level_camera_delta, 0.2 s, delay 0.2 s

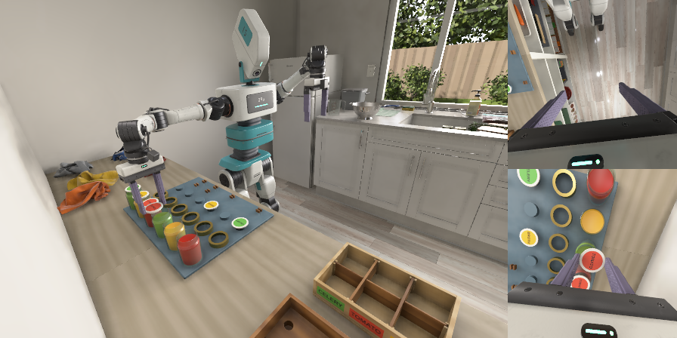R -372 414 660, 0 100 0, -67 0 -75, 61. L 270 238 1068, 0 100 0, 71 0 70, 128. Base. Camera 1419, -3 42 91, 100 7 0

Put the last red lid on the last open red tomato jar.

R500500500500500500494 L500500500500500500500 B589500500
